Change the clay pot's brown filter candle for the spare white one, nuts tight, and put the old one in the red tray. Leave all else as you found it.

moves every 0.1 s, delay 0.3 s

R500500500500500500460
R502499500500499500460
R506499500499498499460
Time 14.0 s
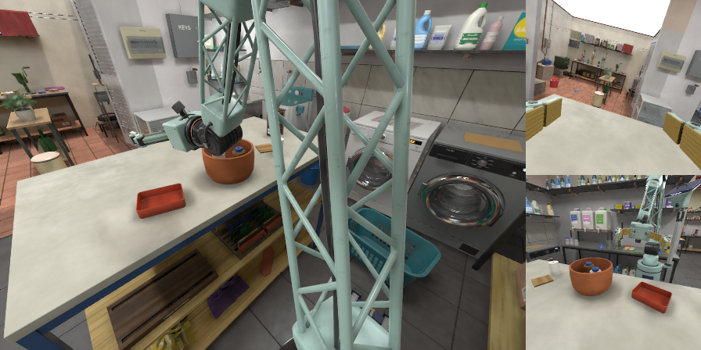C532 R409557424422513561560488579176e507449313

R513498500499497497460
R521497499498496495460
R531498499497495492460
R541500499496494490460
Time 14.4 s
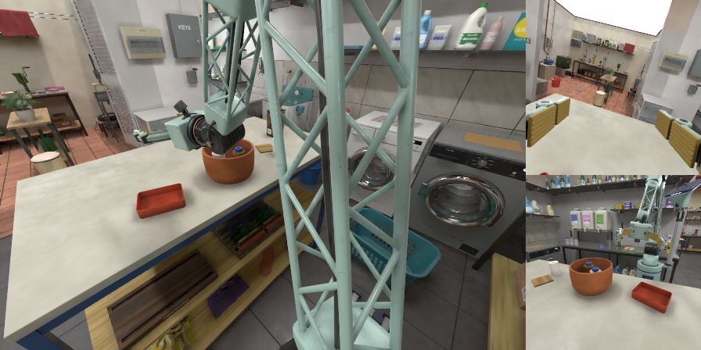C532 R410557424421514560559488580148e509449313

R549503500496495488460
R554505501496496486463
R556506502496498486500
R557507503497501485500
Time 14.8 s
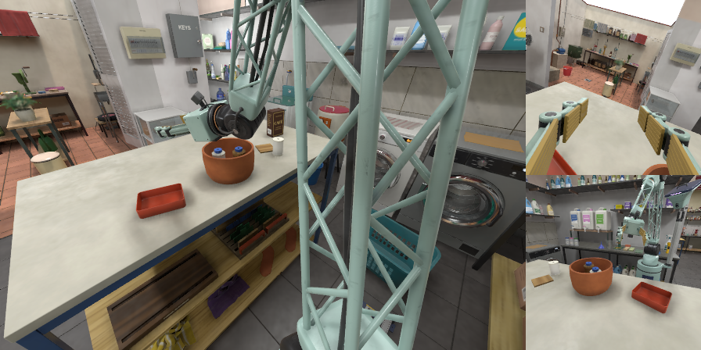C532 R425557423419526553551485585090e518446307

R557508504498503485500
R557507504498503485500
R557506504498504486500
R557505505498505486500
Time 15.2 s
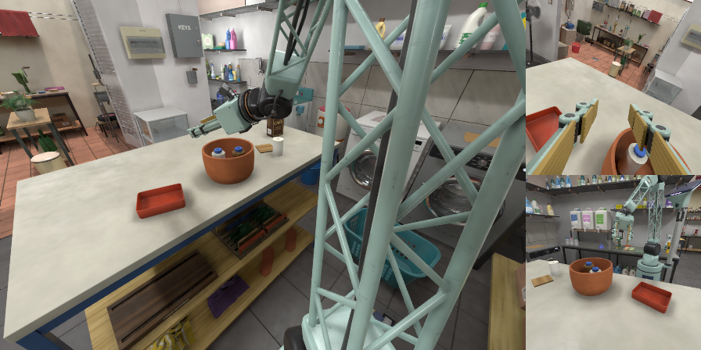C532 R448559424424543549545479587060e526444297

R556504503499506486500
R555503504499506487500
R549502503500506488500
R541502503500506489500
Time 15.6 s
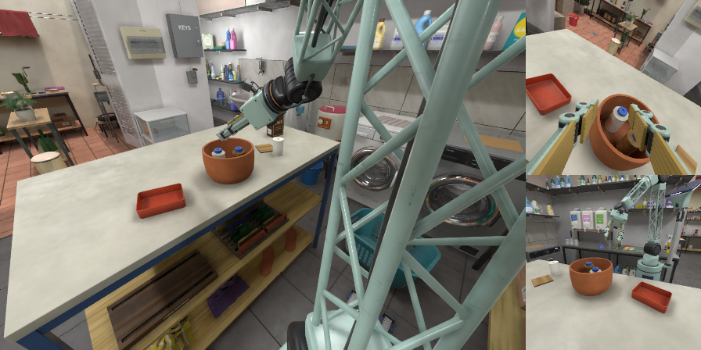C532 R473561426436556552544472585060e530443289

R529501502500504492500
R518500501499503494500
R509501502
R502500500
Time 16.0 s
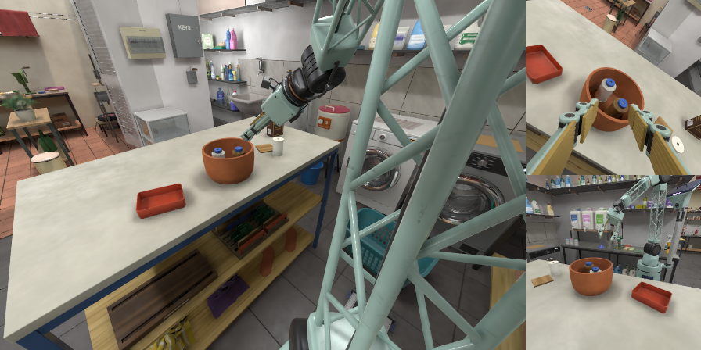C532 R493562427448564556545466582060e531442282

R500501500500501499500
hold
R499500500
R499500502499501499500
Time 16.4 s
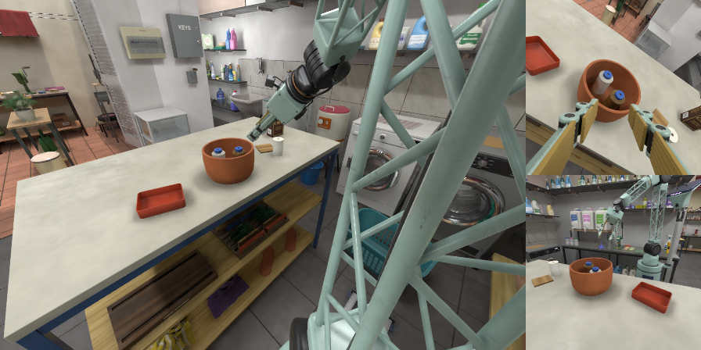C532 R496562427451567556546465582060e531442280

R498501504498502499500
R495504508495503498500
R493506512493505497500
R490507515491506496500
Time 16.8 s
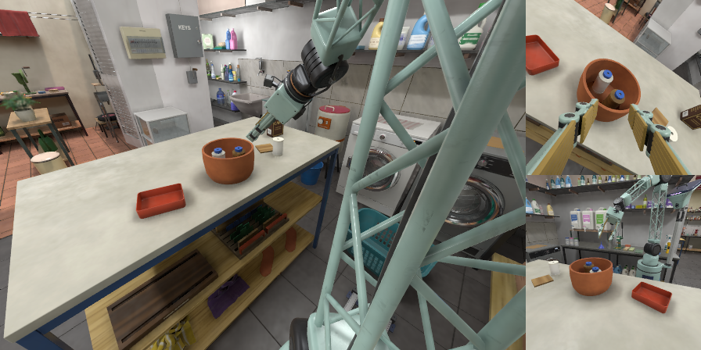C532 R496562428453568556546465581060e531442280

R489507516490507495500
R489507517490507495500
R488508518490508496500
R489507518489508496500
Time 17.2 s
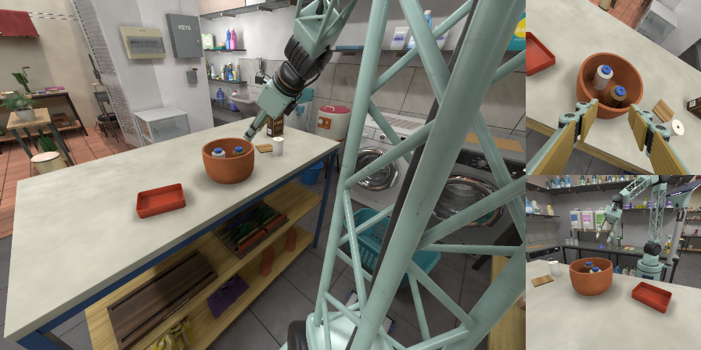C532 R493565433460576551551472581060e530442286

R488508520488509495500
R486510521487509494500
R485511522487510494500
R486511523487510494500
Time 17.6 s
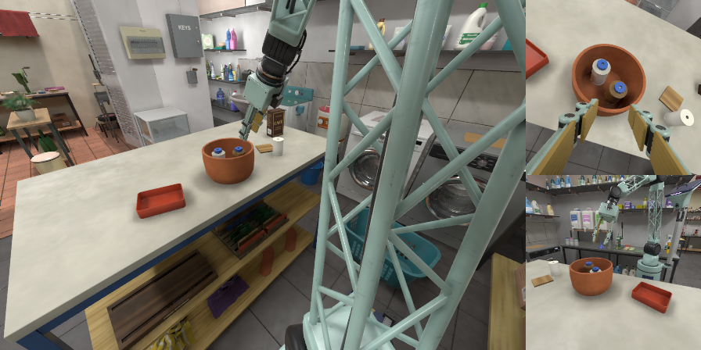C532 R488568440471586542558481579060e527444298

R486510523487510494500
R485510523487510494500
R486511522487510494500
R486512521487510494500
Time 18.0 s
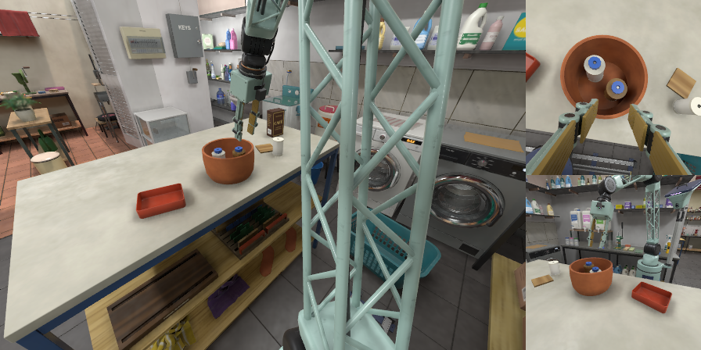C532 R482572450485595526568491573060e521448317

R488513519489509495500
R489514515491508497500
R493513510494506498500
R496511506497504499500
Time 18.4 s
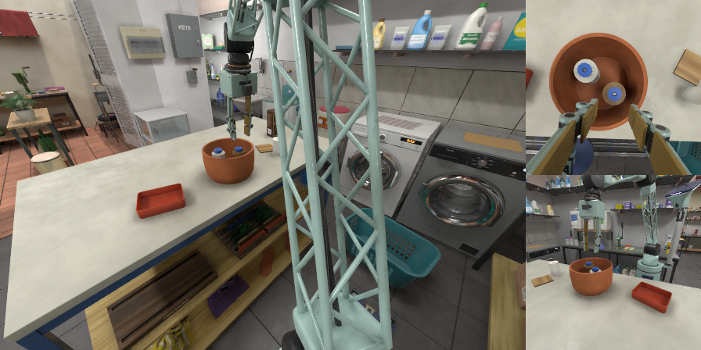C532 R476576459497600508577497563060e511458340

R498507502499502500500
hold
hold
R500500500
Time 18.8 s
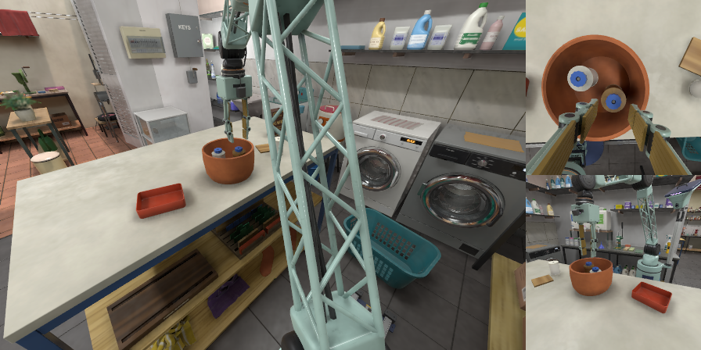C532 R473581463501600500582500557060e506466353

hold
R500502501500501500489
R499505501
R499510502500502500500
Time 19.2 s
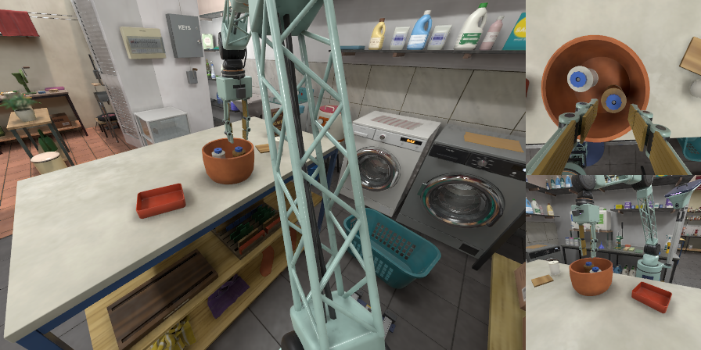C532 R473582463500600500582500557060e506466354

R499517502500504500500
R499521502500506500500
R499523501500508500500
R500519500500507500500
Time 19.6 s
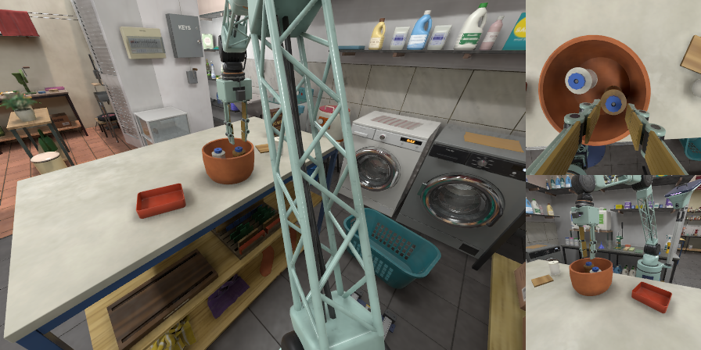C532 R473584463500600500584500555049e506466355

R500513500501505500500
R500506500501503500500
R500502499
hold
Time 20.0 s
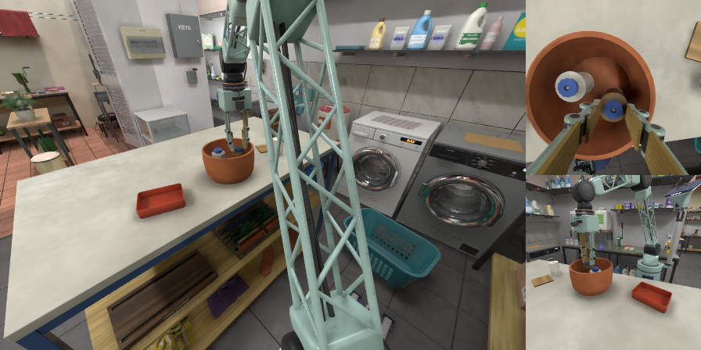C532 R473593464500600500589500546049e505468358

hold
R500500500500500500476
hold
hold
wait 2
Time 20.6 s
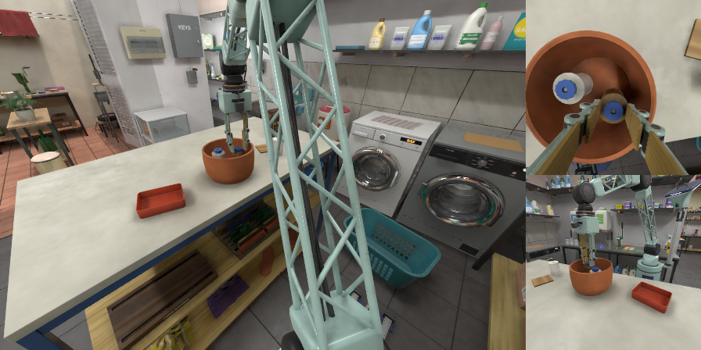C532 R472594464500600500590499545049e505468358

hold
R500501500
R500504500
R500507500500497500500
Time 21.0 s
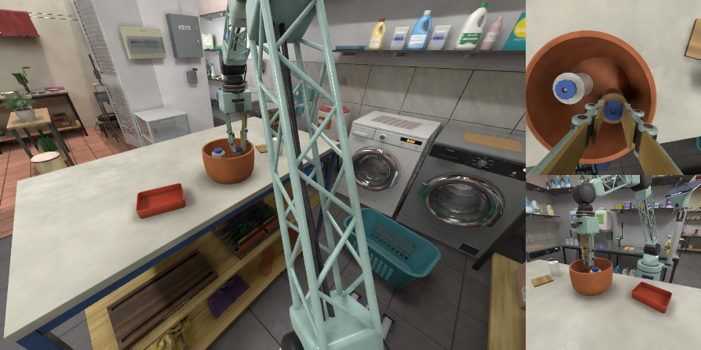C532 R473594464500600500590500545033e505468358

R500508500500483500500
R500508500500468500500
R500508500500460500500
R500508500500458500500
R500508500500458500500
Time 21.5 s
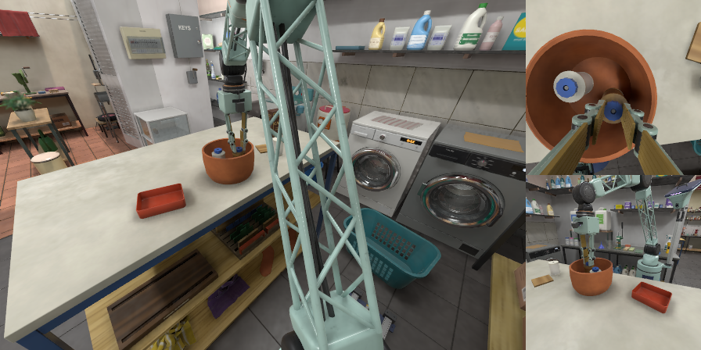C532 R472594464500600500585499553032e504468358

R500508500500458500500
R500508500499458500500
R500508500499458500500
R500507500500458500500
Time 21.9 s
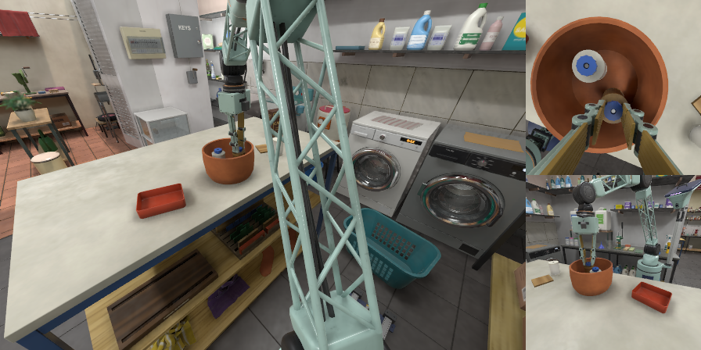C532 R472594464500600501541499591032e505468358

R500507500500458500500
R500506500500459499500
R500506500500459499500
R500505500500460499500
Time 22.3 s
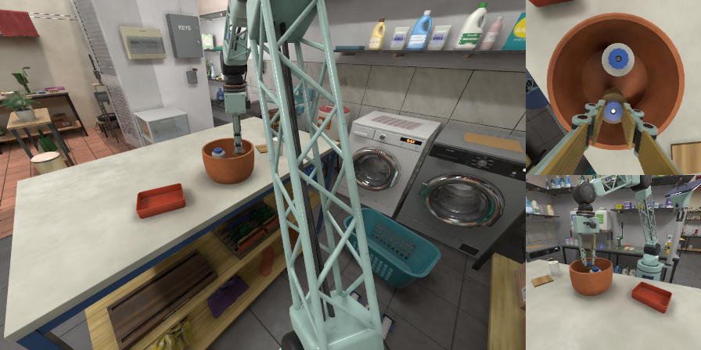C532 R472594464500600501481499598032e505468358

R500505500500469499500
R500505500500479499500
R500504500500485500500
R500504500500486500500
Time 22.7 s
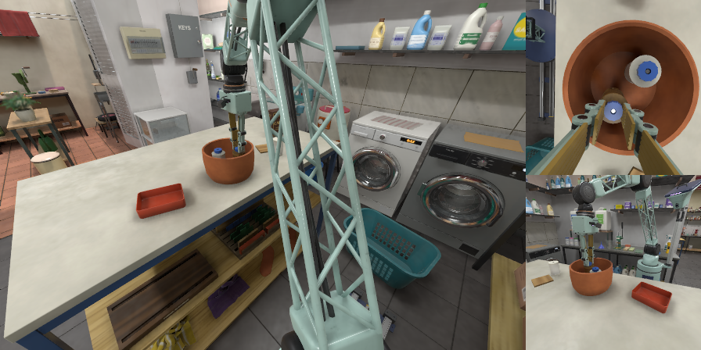C532 R472594464500600500429499570032e505468358

R500504500500486499500
R500504500500486500500
R500504500500486500500
R500503500500481499500
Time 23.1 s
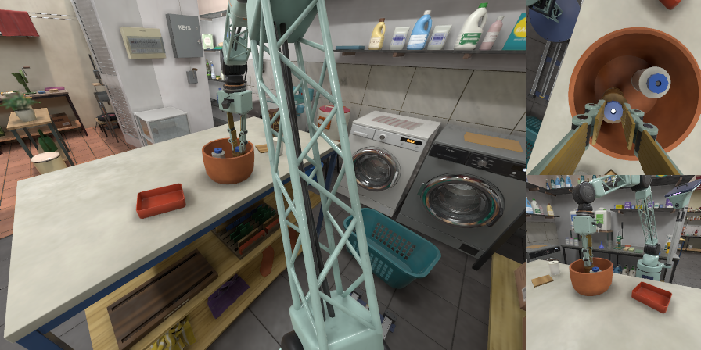C532 R473594464500600500413500550032e505468358

R500503500500471500500
R500502500500463499500
R500501500500459499500
R500501500500458499500
